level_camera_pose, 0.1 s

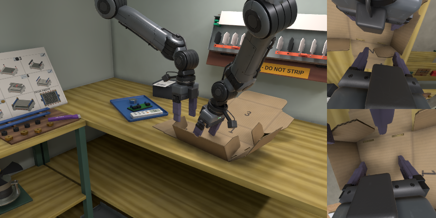R 149 493 1036, -26 93 27, 72 0 70, 93. L 79 427 1072, -1 100 -2, -73 -2 -68, 71. Base. Camera 512, 0 35 94, 100 0 0
R537623509474593527572500570093 L520607518499600498427498432071 B500500500

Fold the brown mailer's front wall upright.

R537625509474593527572500570094 L522608520501600499427500431045
